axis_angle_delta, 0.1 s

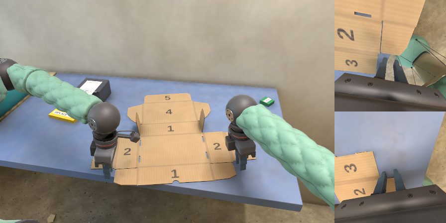R 616 -476 825, 2 -10 -99, -90 -44 3, 20. L 457 -83 826, -6 9 -99, -95 -31 3, 20. Camera -32 -470 1466, 77 28 -57, 32 -95 -3

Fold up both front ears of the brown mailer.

right position: -0.1 0.1 -0.5; rotation: 0.81 -0.25 0.54 0.1
left position: 0.1 0.0 -0.5
